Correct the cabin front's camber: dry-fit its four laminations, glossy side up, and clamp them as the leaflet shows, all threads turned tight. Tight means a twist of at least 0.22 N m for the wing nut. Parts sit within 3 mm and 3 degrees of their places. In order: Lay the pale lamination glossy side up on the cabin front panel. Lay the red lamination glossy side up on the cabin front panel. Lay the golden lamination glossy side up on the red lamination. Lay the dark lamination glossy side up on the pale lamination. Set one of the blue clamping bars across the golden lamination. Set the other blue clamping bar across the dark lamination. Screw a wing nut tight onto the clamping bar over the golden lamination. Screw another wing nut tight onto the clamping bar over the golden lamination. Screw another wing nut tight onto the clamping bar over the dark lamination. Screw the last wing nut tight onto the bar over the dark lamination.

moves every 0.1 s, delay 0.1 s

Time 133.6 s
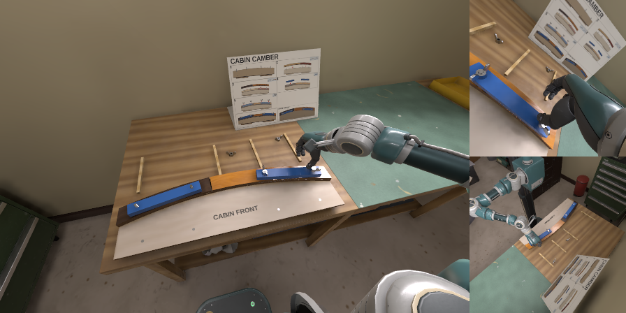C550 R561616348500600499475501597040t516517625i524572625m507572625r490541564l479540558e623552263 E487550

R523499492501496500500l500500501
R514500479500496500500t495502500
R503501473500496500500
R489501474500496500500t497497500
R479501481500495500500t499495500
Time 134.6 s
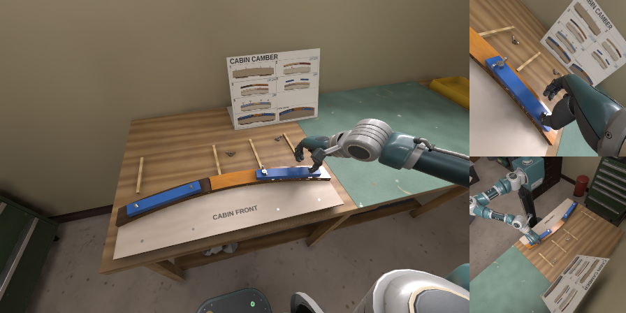C550 R559616343500600500461500592041t512516624i524572625m507572625r490540566l479539559e623551261 E487550

R517499517501496500500t502507500
R523499504501496500500t500507500
R523499491501496500500t497505500
R516500479500496500500t496502500
R505501473500495500500t495499500
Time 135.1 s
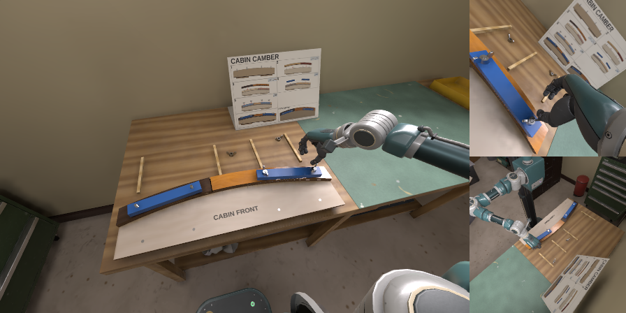C550 R566616348500600500455500589032t520525624i524572625m507572625r490540566l479539559e624551260 E487550

R491501474500495500500t496496501
R480501480500496500500t498493501
R474501492500496500500t500493501
R473500504499496500500t503494500
R479500516500496500500t505498500
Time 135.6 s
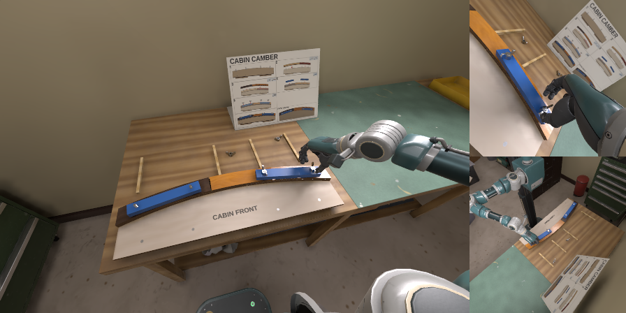C550 R562616340500600501448500585036t510521624i524572625m507572625r490540566l479539559e624549255 E487550

R490499523500496500500t506502500
R504499523500496500500t505506500
R515499518500495501500t502508500
R522499505501495501500t499508499
R524500492501496500500t496506499
